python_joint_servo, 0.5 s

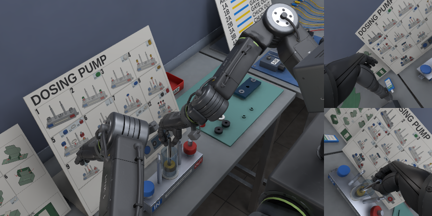R joints 121 17 -109 119 70 -66 95, 447 41 182, 4 1 -100, 97 25 4, 3, tips 13 32 104, 20 47 105, 4 48 105, -8 34 51, -18 34 46. L joints 161 69 -133 124 94 -74 51, 438 278 302, 0 0 -100, -100 0 0, 81, tips 13 10 103, 18 -89 104, 3 -90 105, -11 -90 102, -24 -88 86. Torso joints 692. Base. Camera -7 587 934, 50 -56 -66, -76 -65 -2
right.servo_j([2.118, 0.299, -1.910, 2.081, 1.229, -1.153, 1.661])
right.gripper.move(0.003)
right.move_thumb(0.013, 0.032, 0.104)
right.move_index(0.020, 0.047, 0.105)
right.move_middle(0.004, 0.048, 0.105)
right.move_ring(-0.008, 0.034, 0.051)
right.move_little(-0.018, 0.034, 0.046)
left.servo_j([2.813, 1.198, -2.328, 2.170, 1.636, -1.296, 0.883])
left.gripper.move(0.081)
left.move_thumb(0.013, 0.010, 0.103)
left.move_index(0.018, -0.089, 0.104)
left.move_middle(0.003, -0.090, 0.105)
left.move_ring(-0.011, -0.090, 0.102)
left.move_little(-0.024, -0.088, 0.086)
torso.move(0.692)
base.move(0.000, 0.000, 0.000)

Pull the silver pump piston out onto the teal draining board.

right.servo_j([2.138, 0.307, -1.888, 2.076, 1.267, -1.163, 1.635])
right.gripper.move(0.000)
right.move_thumb(0.012, 0.042, 0.100)
right.move_index(0.019, 0.043, 0.103)
right.move_middle(0.004, 0.042, 0.102)
right.move_ring(-0.008, 0.035, 0.048)
right.move_little(-0.018, 0.035, 0.043)
left.servo_j([2.813, 1.199, -2.328, 2.171, 1.636, -1.297, 0.883])
